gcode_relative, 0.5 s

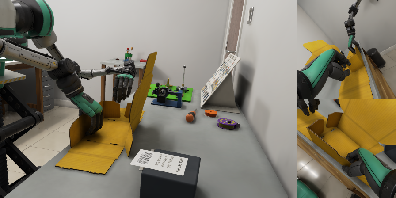R 456 -39 17, -18 10 -98, 96 24 -15, 0, tips 19 42 123, 24 54 124, 4 53 123, -12 50 120, -28 55 109. L 478 173 76, 10 -56 -82, -11 81 -57, 9, tips 11 -34 123, 24 -58 127, 3 -58 126, -12 -59 121, -27 -60 110. Base. Camera 818 -753 344, -21 94 -26, 97 24 8

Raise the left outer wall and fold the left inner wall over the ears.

T2 G91 G1 X-1.8 Y40.9 Z-2.2 A-2.2 B-0.1 C4.4 S24.5
T2 M100 (thumb) 1.9 3.3 0.2
T2 M100 (index) -2.7 -1.3 -1.5
T2 M100 (middle) 0.1 -2.8 0.1
T2 M100 (ring) 0.0 -4.0 0.0
T2 M100 (little) 0.0 -5.9 0.1
